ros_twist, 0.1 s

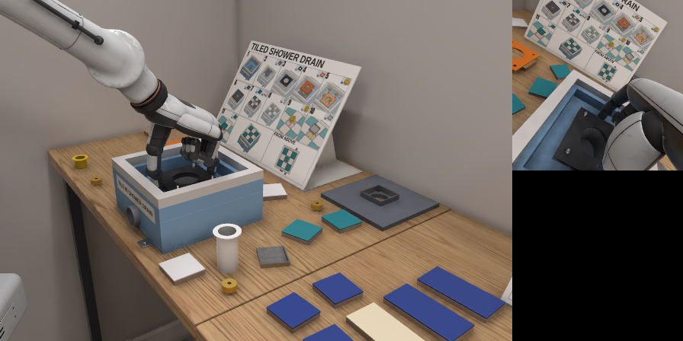R 399 -357 87, 11 7 -99, 55 -83 1, 68, tips 22 6 177, 21 126 178, 9 64 89, -15 61 79, -31 60 72. Base. Camera -486 -464 492, 91 -4 -41, -3 -100 1

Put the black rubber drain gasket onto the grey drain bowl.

twist: {linear: {x: 0.000, y: 0.000, z: 0.000}, angular: {x: 0.00, y: 0.00, z: 0.00}}
gripper: {position: 0.068}
thumb: {thumb_x: 0.009, thumb_y: -0.011, thumb_z: 0.000}
index: {index_x: 0.000, index_y: 0.022, index_z: -0.001}
middle: {middle_x: 0.000, middle_y: 0.000, middle_z: 0.000}
ring: {ring_x: 0.000, ring_y: 0.000, ring_z: 0.000}
little: {little_x: 0.000, little_y: 0.000, little_z: 0.000}
cmd_vel: {linear: {x: 0.000, y: 0.000}, angular: {z: 0.00}}
